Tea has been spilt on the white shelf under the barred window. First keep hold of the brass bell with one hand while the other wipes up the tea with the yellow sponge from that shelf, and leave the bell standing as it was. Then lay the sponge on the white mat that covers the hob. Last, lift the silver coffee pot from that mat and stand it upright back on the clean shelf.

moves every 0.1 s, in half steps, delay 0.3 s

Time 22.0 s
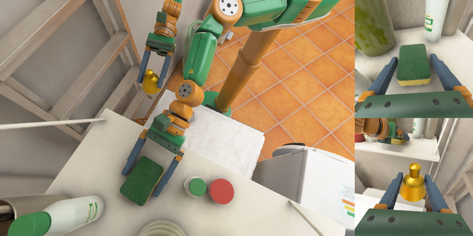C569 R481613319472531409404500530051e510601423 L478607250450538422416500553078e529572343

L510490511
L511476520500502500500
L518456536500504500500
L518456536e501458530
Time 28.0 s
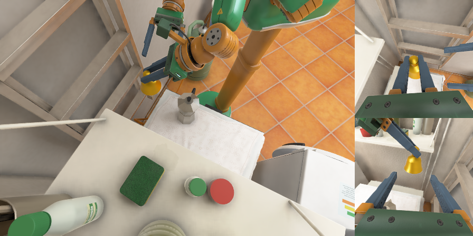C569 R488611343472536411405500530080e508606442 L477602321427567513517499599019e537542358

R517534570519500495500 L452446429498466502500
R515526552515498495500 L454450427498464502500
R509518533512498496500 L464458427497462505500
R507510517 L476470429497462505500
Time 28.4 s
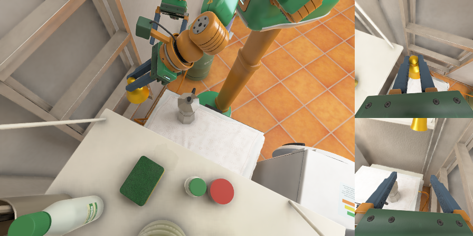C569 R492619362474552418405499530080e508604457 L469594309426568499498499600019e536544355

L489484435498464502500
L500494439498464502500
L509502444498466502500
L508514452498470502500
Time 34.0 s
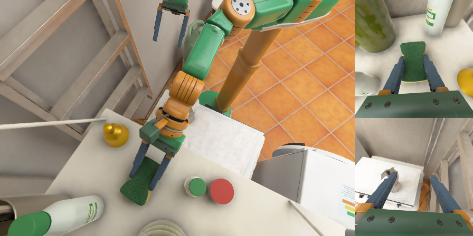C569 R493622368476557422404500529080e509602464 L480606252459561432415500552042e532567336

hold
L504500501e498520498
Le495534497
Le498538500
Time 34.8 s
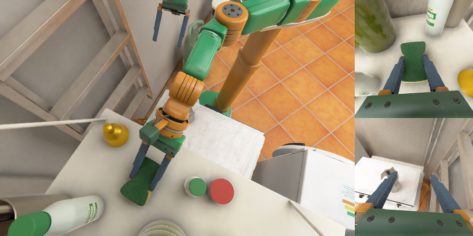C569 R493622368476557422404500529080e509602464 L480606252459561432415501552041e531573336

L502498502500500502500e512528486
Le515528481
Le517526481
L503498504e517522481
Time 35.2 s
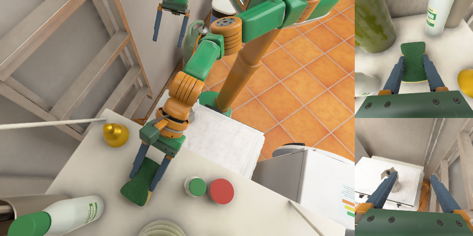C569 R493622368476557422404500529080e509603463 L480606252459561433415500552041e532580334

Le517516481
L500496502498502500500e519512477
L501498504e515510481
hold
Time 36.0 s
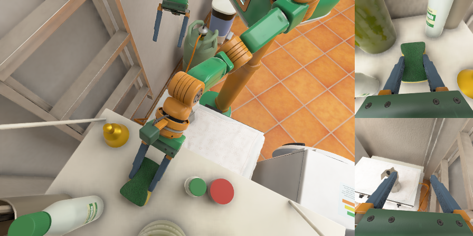C569 R493622368476557422404500529080e509602464 L480607251459561432415500552041e538588327

L506476509
L509460521496498499500e483492521
L514448538489498496500e473502543
L522456563484496490500
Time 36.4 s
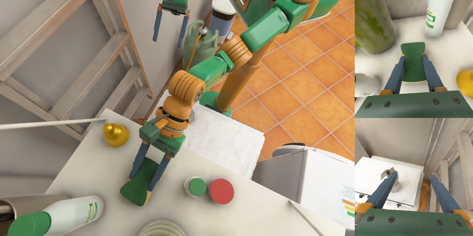C569 R493622368476557422404500529080e509602464 L480605252459561433415500552039e538587327

L530472582478492487500
L532492594475490484500
L534508596475490482500e511568569
L524510561484492486500e512544539
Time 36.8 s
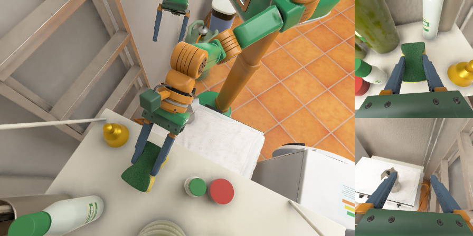C569 R493622368476557422404500529080e509602464 L483596261463557426414509550039e533590336

L509506521
hold
hold
hold
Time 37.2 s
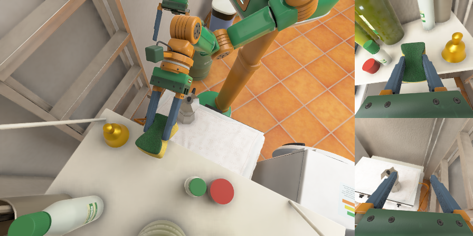C569 R493622368476557422404500529080e509602463 L488597277472548417413524543039e535603349

hold
L508502511498500500500
L511510520496500499500
L520520533491498495500
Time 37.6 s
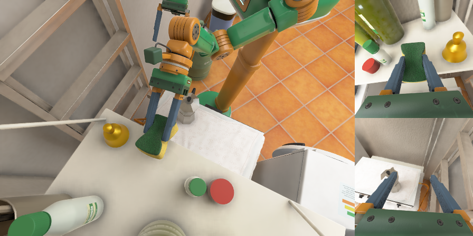C569 R493622368476557422404500529080e509603463 L488597276473548417413524543039e535603349

L527528544485498494500
L538540559481500495500e556566531
L545554566481502497500e580576519
L549570553482506503500e605576511
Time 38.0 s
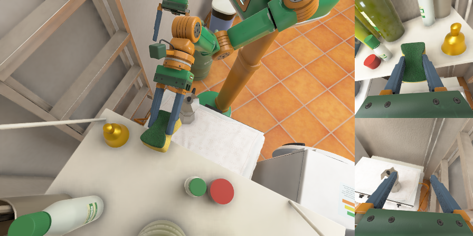C569 R493622368476557422404500529080e509603463 L491600282474545414413528541039e537607353

L550584536485514510500e626568512
L550590522491520518500e641550509
L549594514497524521500
L549596514505528517500
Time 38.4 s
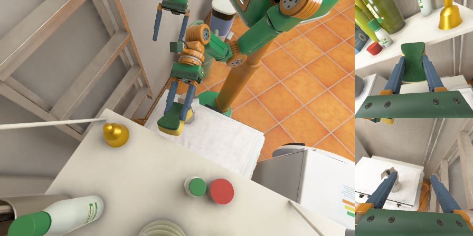C569 R493622368476557422404500529080e509602463 L500613294470531410414533540039e554623358

L549596516510528513500
L548598519514530510500
L548600521517530505500
L549600526520528499500
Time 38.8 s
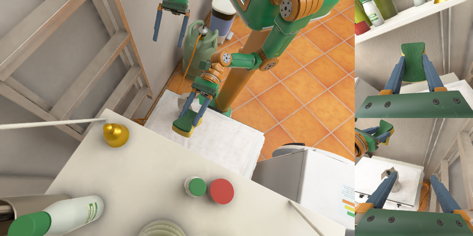C569 R493622368476557422404500529080e509602463 L511634297449525417420521556039e586630360

L550600530521528494500
L550602534523528490500
L550602534522528486500
L548602535519526483500
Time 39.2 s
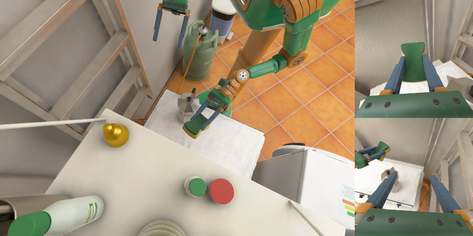C569 R493622368476557422404500529080e509602463 L521655302432532434433511574039e607624359

L546602533517524481500
L539596528514520484500
L532586523512516486500
L525574518508512489500
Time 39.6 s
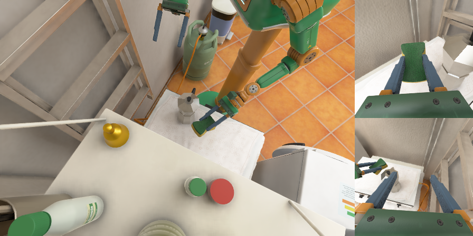C569 R493622368476557422404500529080e509602463 L532677309425548455450504587039e613620358

L520566513507510491500
L516558510505506493500
L513550508503504493500
L509538507503504495500
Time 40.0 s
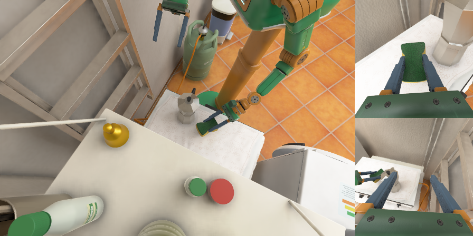C569 R493622368476557422404500529080e509602463 L538695313425557467461501592039e608623358

L507528505
L507516503
hold
L502500502500500498500
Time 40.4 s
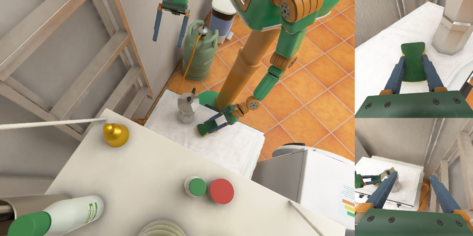C569 R493622368476557422404500529080e509602463 L540705315425560472465500594039e601627357

hold
hold
hold
hold
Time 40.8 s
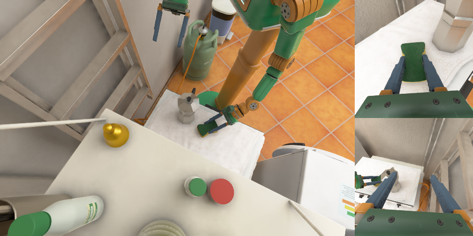C569 R493622368476557422404500529080e509602463 L540706315426561472465500594039e599627357

L500500500
hold
L500500500
hold
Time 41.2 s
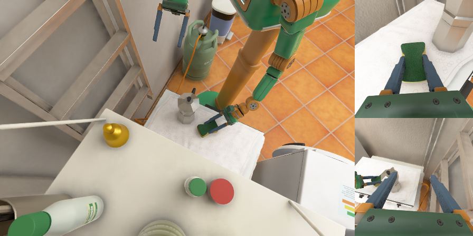C569 R493622368476557422404500529080e509602463 L540706315426561472465500594039e599627357

hold
L500500500500500500539
hold
L502500502
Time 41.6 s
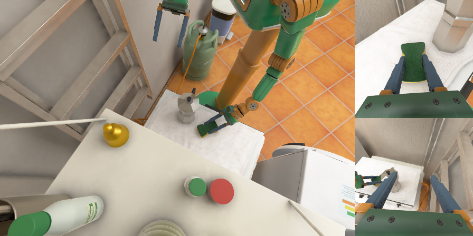C569 R493622368476557422404500529080e509602463 L540706315426561472465500594039e599627356

hold
L502498502
L505490503
L511480506500502500500
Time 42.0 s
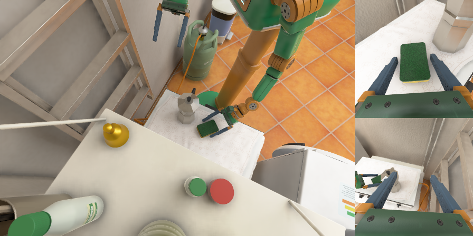C569 R493622368476557422404500529080e509602463 L540706315426561472465500594078e599627356

L518462509500504500500
L521446517500508500500
L519436529500516500500
L514436538500524498460
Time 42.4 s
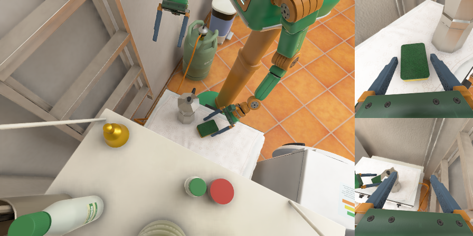C569 R493622368476557422404500529080e509602463 L542703315426562473465500594078e602626357

L503448542499532496460
L493464544500536498460
L487474545500536498478e513470445
L483478547500536498500e504472439
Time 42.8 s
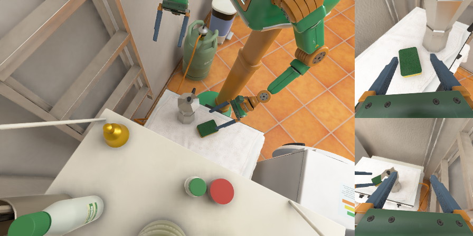C569 R493622368476557422404500529080e509602463 L546690322425563482478501598065e617616355

L480474552502536498500e498472438
L474466555502536500500
L471460559502536502500
L471458559502534502500
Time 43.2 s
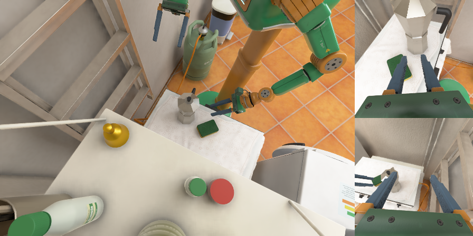C569 R493622368476557422404500529080e509602463 L543684331424565502504501600032e621609342

L474460553502526502500
L479466544502520502500
L485476531502514502500
L491484520500508502500
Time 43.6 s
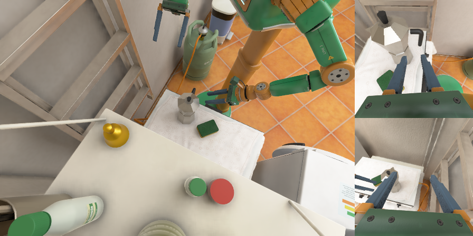C569 R493622368476557422404500529080e509603463 L537676343427565522529500596032e617601326

L496492511500504502500
hold
hold
hold
